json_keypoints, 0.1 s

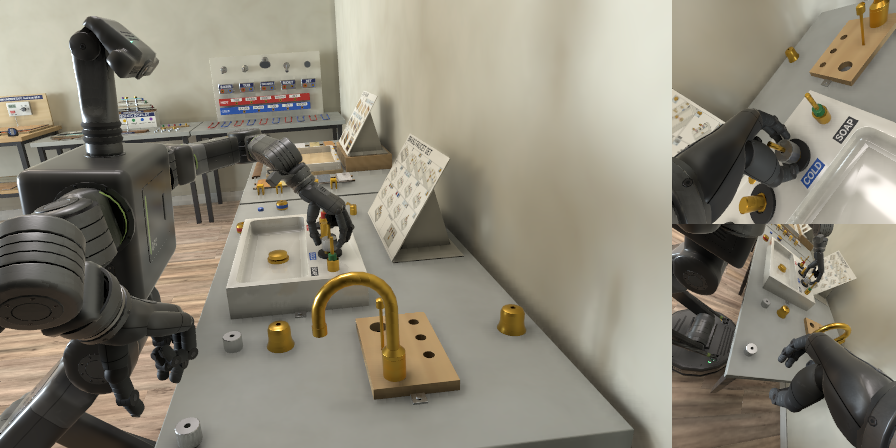R 176 -422 178, 1 1 -100, 39 92 1, 42, tips 15 18 124, 24 76 125, 6 76 125, -10 40 66, -22 39 60. L 421 155 111, 0 0 -100, -93 38 0, 39, tips 15 -19 124, 23 -74 125, 6 -74 125, -9 -40 66, -21 -39 59. Base. Camera 361 -895 519, 7 94 -33, 99 -10 -6
{"right": {"points": [175.7, -423.7, 298.3, 164.3, -451.0, 177.9, 188.6, -393.7, 178.7], "thumb": [14.9, 18.4, 124.3], "index": [23.6, 75.7, 125.1], "middle": [6.3, 75.6, 125.2], "ring": [-9.7, 40.3, 66.0], "little": [-21.6, 39.3, 59.9]}, "left": {"points": [421.4, 154.7, 230.8, 393.5, 165.9, 110.9, 448.1, 143.6, 110.6], "thumb": [15.4, -19.5, 124.5], "index": [23.4, -73.6, 125.3], "middle": [5.9, -73.5, 125.3], "ring": [-9.4, -40.3, 66.1], "little": [-21.3, -39.4, 59.1]}, "base": [0.0, 0.0, 0.000]}

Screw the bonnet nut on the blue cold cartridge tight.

{"right": {"points": [176.1, -424.1, 298.1, 164.7, -451.2, 177.7, 188.8, -394.0, 178.5], "thumb": [15.0, 18.5, 124.3], "index": [23.5, 74.9, 125.2], "ring": [-9.7, 40.4, 66.0], "little": [-21.3, 39.4, 59.6]}, "left": {"points": [422.1, 154.5, 230.5, 392.8, 152.7, 110.6, 450.0, 156.3, 110.3], "thumb": [15.3, -22.1, 124.5], "index": [23.4, -71.1, 125.3], "middle": [5.9, -71.0, 125.3], "ring": [-9.4, -40.5, 66.3], "little": [-21.4, -40.0, 58.2]}, "base": [0.1, 0.0, 0.000]}
